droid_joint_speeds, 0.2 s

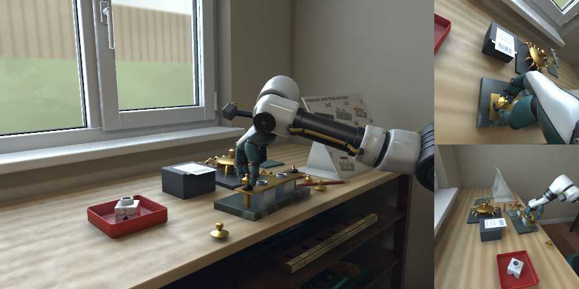R joints 22 32 89 5 -83 48, 508 -506 90, 0 2 -100, 62 -78 -1, 17, tips 14 31 124, 24 65 125, 6 61 124, -10 40 58, -21 40 52. Torso joints 318. Base. Camera 340 273 317, 30 -94 -18, -95 -30 -2

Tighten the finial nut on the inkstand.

[0.66, -0.52, -0.88, -1.15, -0.76, 1.47, 0.98, 0.000, 0.000, 0.000, 0.000, 0.000, 0.000, 0.000, 0.002, 0.005, 0.000, 0.000, 0.000, 0.000, 0.000, 0.000, 0.000, 0.000, 0.000, 0.00]
